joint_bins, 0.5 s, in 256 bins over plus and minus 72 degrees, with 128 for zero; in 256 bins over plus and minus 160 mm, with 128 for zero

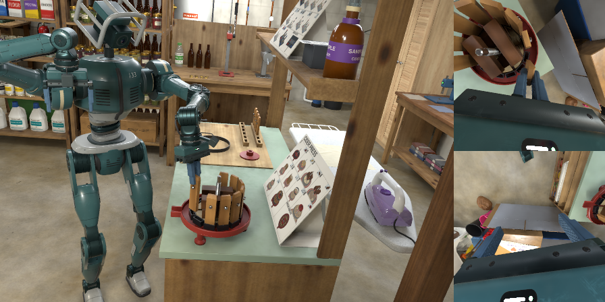R joints 133 53 -100 107 -58 106 -109, 373 -239 408, 0 0 -100, 26 97 0, 110. L joints 91 4 -83 44 -104 86 53, 650 65 219, 23 4 -97, 22 -97 1, 11. Torso joints 435. Base. Camera 1542 -485 798, -73 55 -41, 56 82 9

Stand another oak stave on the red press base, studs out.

128 128 128 128 128 128 128 255 125 122 127 113 127 122 119 0 128 128 128 128
